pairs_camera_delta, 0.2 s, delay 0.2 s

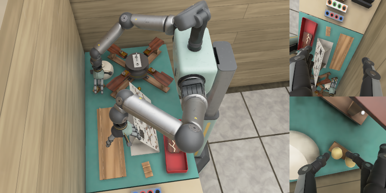R -320 -102 1884, 0 57 82, -4 82 -57, 41, tips 0 -31 145, 23 102 130, 0 28 147, -23 103 129. L -102 201 1218, 1 56 83, -93 31 -20, 126, tips 0 76 145, 23 -74 147, 0 -74 147, -23 -74 147. Base. Camera 1565, 0 -56 -83

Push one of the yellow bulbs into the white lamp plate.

R: position x=+0 y=+7 z=+11 grip=-27 thumb thumb_x=+0 thumb_y=+9 thumb_z=+0 index index_x=+0 index_y=+0 index_z=+0 middle middle_x=+0 middle_y=-9 middle_z=+0 ring ring_x=+0 ring_y=-1 ring_z=+0 | L: position x=+0 y=+0 z=+0 | base forward=+0 left=+0 turn_left=+0.0
